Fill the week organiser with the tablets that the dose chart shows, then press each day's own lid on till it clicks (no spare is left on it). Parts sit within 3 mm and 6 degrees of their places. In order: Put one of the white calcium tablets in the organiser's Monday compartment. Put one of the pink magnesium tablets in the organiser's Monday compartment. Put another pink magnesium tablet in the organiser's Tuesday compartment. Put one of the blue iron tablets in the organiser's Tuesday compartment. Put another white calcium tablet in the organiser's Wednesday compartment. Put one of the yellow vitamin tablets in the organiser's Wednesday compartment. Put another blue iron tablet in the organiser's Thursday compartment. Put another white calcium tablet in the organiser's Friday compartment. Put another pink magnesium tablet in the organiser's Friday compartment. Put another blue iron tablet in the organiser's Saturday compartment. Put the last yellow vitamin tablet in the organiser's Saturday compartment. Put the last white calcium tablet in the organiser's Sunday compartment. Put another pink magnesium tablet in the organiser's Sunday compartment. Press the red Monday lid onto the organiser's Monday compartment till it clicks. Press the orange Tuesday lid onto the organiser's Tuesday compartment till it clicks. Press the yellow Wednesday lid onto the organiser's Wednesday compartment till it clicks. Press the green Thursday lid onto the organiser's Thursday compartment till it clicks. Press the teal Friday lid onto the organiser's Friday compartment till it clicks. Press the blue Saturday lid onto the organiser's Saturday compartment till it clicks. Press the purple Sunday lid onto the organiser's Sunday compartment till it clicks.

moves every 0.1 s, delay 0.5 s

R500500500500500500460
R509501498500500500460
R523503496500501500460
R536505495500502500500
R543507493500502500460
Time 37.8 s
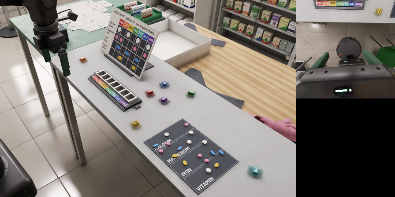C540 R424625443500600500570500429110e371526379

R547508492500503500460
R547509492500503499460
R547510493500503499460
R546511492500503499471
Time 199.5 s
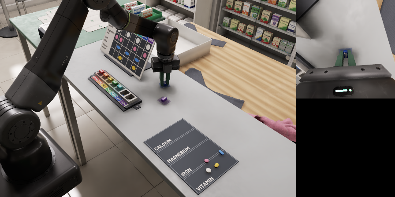C540 R517680492500600500598500519012e457563450

R498480499501504500500
R495473497500515500500
R492474496500527500500
R488478494500534500500
R485483493500535500500
R482489492500535500500
R480493491500535500500
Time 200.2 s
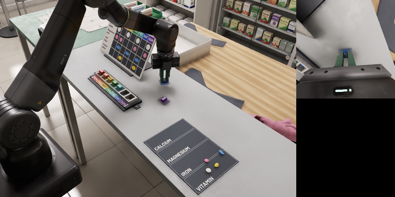C540 R516673492500600500600500509012e455559447

R479496490500535501500
R479498490500535501500
R480499490500535500500
R479499490500535500500
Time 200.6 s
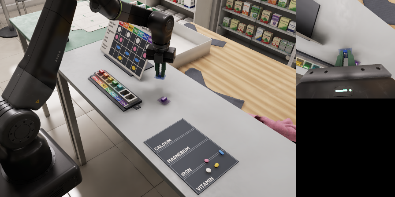C540 R510665489500600500591500459012e450553443

R479499490500535500500
R479499490500536501500
R479499490500536501500
R479499490500535500500
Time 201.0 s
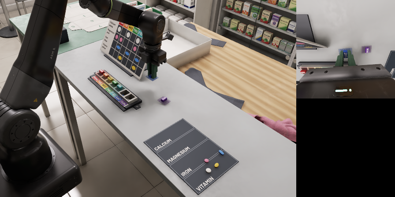C540 R501665485500600500558500419012e444548440

R478500490500535500500
R479500490500535500500
R479500490500535500500
R479502491500535500500
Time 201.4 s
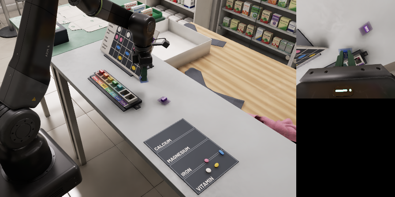C540 R492664481500600500509500400012e439544436

R478506490500535500500
R479511490500532500500
R485514492500521501500
R493516496500510501500
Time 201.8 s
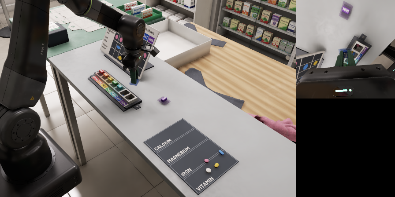C540 R483665477500600500458500409012e434540433

R498511498500503500500
hold
hold
hold
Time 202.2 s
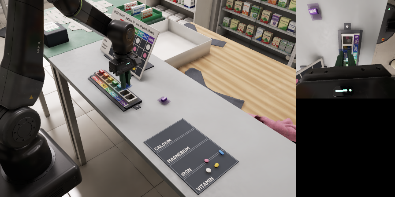C540 R475669473500600500424500435012e431539433

R501500499
R501501498
hold
R500502499
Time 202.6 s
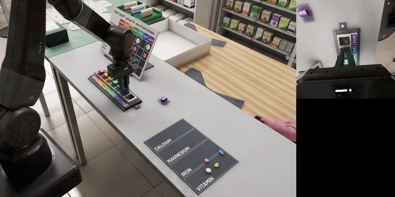C540 R475672473500600500422500438012e432540435

R500503499
R500505499
R499507499
R499509499
R499512499
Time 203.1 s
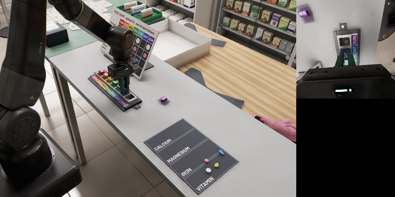C540 R475673472500600500422500438012e433541435

R499515499
hold
R499515499
hold
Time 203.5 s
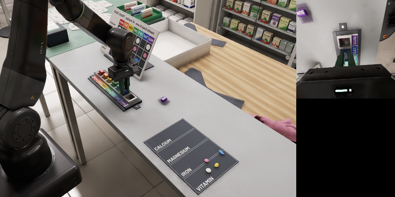C540 R475674472500600500422500437012e433541436

hold
R499508499
R499502499499501500513
R499501499
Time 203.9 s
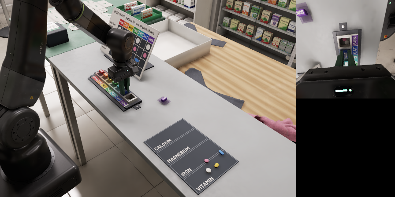C540 R475675472500600501422501437012e434542436

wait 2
R499499498
R500491498500499500500
R502483498500497500500
R512482497500487500500
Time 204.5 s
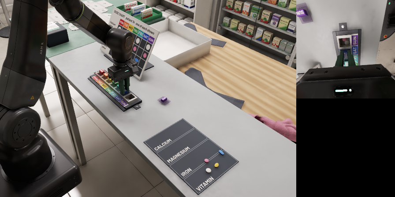C540 R475675473500600500422501438024e433542436

R522487496500475500500
R527493495500468500500
R526497495500466500500
R525499495500466500500
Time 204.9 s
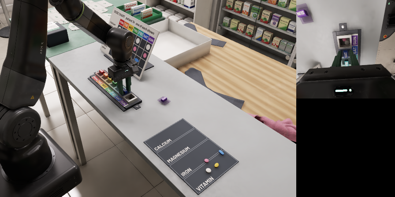C540 R475672472500600500422500437025e432540434

R525500495500466500500
R526499495500466500500
R526499496500466500500
R525500496500465500500
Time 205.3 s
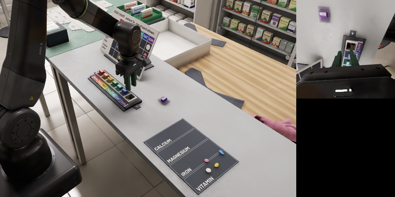C540 R485667471500600500451500413025e436541432

R525500495500465499500
R525500495500466499500
R526500495500467500500
R526503495500470500500
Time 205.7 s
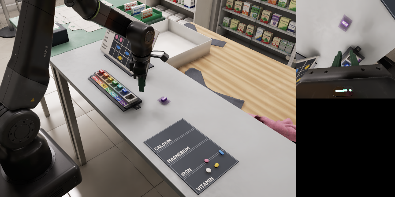C540 R496667469500600500499500400025e443543432

R525506495500475500500
R515505497500486499500
hold
hold
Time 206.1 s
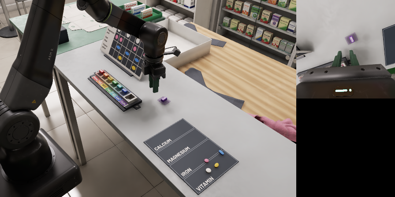C540 R507667468500600500548500413025e450547433

R499499499500500500500
hold
hold
R498509498500501500500
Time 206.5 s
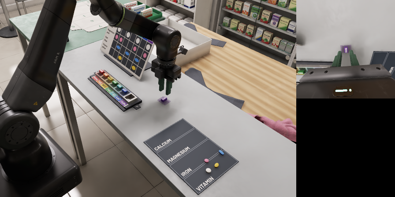C540 R516670466500600500572500430025e454550433

R497518496
R498521497500501500500
R499517498
R499511499
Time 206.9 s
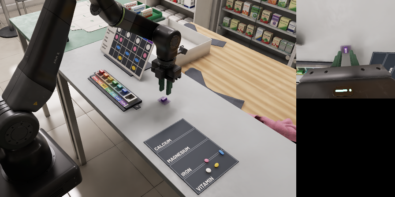C540 R516670466500600500572500430025e454550433

R499506499
R499502500
hold
hold
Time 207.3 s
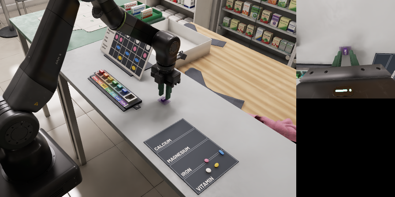C540 R515677465500600500571500429025e457553436

R499500500500500500475
hold
hold
hold
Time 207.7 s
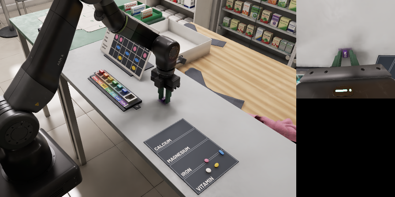C540 R515679465500600500571500429025e458554436

hold
hold
hold
hold
R499491499
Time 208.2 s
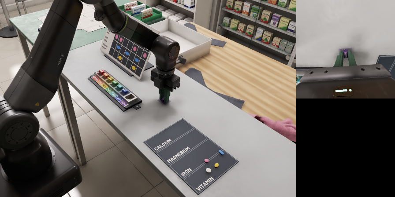C540 R515680465500600500571500429012e458554436

R499482499500503500500
R496475499500513500500
R491473500500524500500
R486476500500530500500
R481481500500532500500
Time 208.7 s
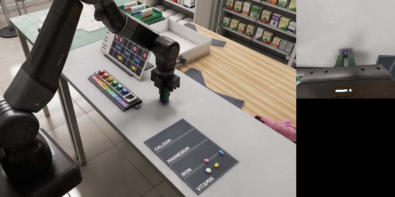C540 R515678465500600500571500429012e457553436

R476488500500532500500
R474493500500532500500
R473497500500533500500
R473499500500533500500
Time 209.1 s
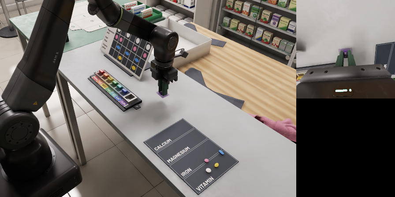C540 R512668465500600500546500411012e451547432

R473499500500532500500
R473500500500532500500
R473500500500533500500
R473502500501533501500
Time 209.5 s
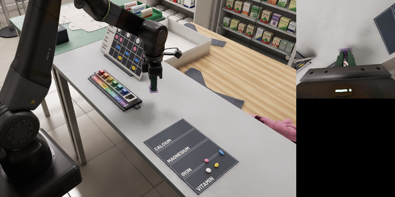C540 R501665465500600500499500400012e444542430

R474507500501531500500
R476512499500528500500
R484515500500518500500
R493515500500508500500
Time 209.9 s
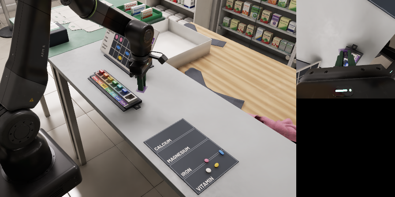C540 R490665465500600499453500412012e437539429

R499510499
R500503499
hold
hold
